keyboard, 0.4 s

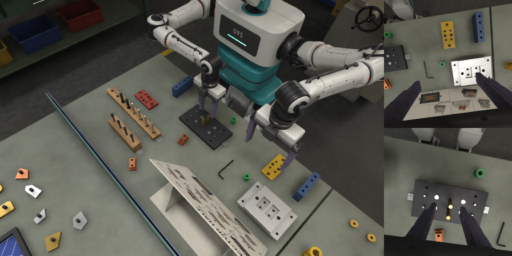R 73 880 712, 0 100 -1, 70 -1 -71, 55. L 239 722 418, 0 100 0, 67 0 -74, 128. Base. Camera 983, 1 82 58, 100 -1 0

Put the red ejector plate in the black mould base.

R> a81 w40 q24 z23
